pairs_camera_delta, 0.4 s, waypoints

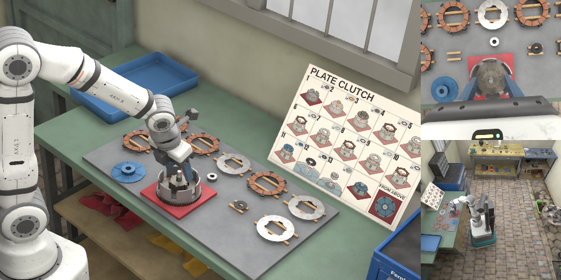R -81 79 1727, 18 63 76, 74 43 -53, 61. Base. Camera 1176, 5 -81 -59

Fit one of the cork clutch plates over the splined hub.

position x=+15 y=-55 z=+18 rotation rx=-2.0 ry=+1.0 rz=+3.6 grip=-26 | base forward=+0 left=+0 turn_left=+0.0
